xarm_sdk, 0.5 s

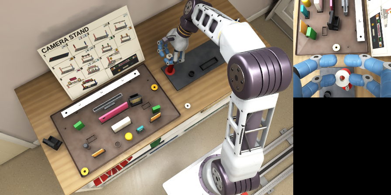R 797 -69 204, 1 45 -89, 100 -1 0, 10, tips 19 -15 128, 18 11 127, -18 18 129, -18 -19 129. Camera 418 272 1097, 29 -19 -94, -54 -84 0
arm.set_servo_cartesian([796.9, -69.1, 204.4, 179.8, -26.6, 89.7])
arm.set_gripper_position(65)
arm.move_thumb(18.5, -14.7, 128.3)
arm.move_index(18.4, 11.0, 127.0)
arm.move_middle(-18.4, 18.4, 129.2)
arm.move_ring(-18.4, -18.6, 129.2)

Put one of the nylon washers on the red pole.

arm.set_servo_cartesian([807.2, -119.1, 191.7, 179.8, -26.3, 89.7])
arm.set_gripper_position(64)
arm.move_thumb(18.5, -14.6, 128.2)
arm.move_index(18.4, 10.8, 126.9)
arm.move_middle(-18.4, 11.2, 126.4)
arm.move_ring(-18.4, -11.5, 126.4)
